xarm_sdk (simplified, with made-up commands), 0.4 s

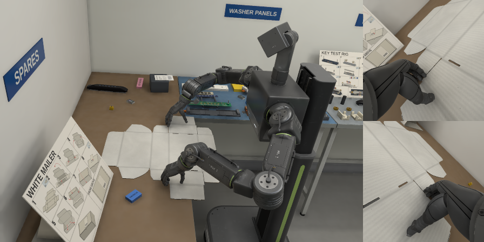R 434 -223 821, -14 9 -99, 96 25 -11, 81, tips 13 -11 103, 18 89 104, 3 84 106, -11 90 102, -24 88 86. L 465 217 816, -15 -8 -99, -96 26 12, 42, tips 13 -12 104, 18 -66 105, 3 -66 105, -11 -67 102, -23 -69 92. Base. Camera 573 1241 1709, -9 -85 -51, -99 6 8
right.set_servo_cartesian([433.8, -223.1, 820.7, -173.5, -6.9, 103.5])
right.set_gripper_position(850)
right.move_thumb(12.6, -10.7, 103.2)
right.move_index(17.7, 89.1, 104.2)
right.move_middle(3.4, 84.1, 106.1)
right.move_ring(-10.6, 90.2, 102.1)
right.move_little(-23.6, 87.9, 85.7)
left.set_servo_cartesian([465.3, 216.6, 816.4, 173.1, -6.8, -104.6])
left.set_gripper_position(438)
left.move_thumb(13.1, -12.3, 104.5)
left.move_index(18.1, -66.4, 105.4)
left.move_middle(3.4, -66.3, 105.2)
left.move_ring(-10.7, -66.9, 102.3)
left.move_little(-22.9, -68.6, 91.9)
base.move(0.0, 0.0, 0.0)

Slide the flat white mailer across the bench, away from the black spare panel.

right.set_servo_cartesian([442.3, -204.8, 821.9, -172.7, -7.1, 103.8])
right.move_thumb(12.5, -10.3, 103.3)
right.move_index(17.8, 89.0, 104.3)
right.move_middle(5.3, 96.2, 104.1)
right.move_ring(-10.6, 89.9, 102.2)
left.set_servo_cartesian([460.1, 234.7, 816.7, 172.5, -6.8, -104.5])
left.set_gripper_position(419)
left.move_thumb(13.0, -12.4, 104.5)
left.move_index(17.5, -64.7, 105.3)
left.move_middle(3.1, -64.5, 105.3)
left.move_ring(-10.8, -66.7, 102.3)
left.move_little(-22.9, -68.5, 91.9)
base.move(-0.1, 0.0, 0.0)
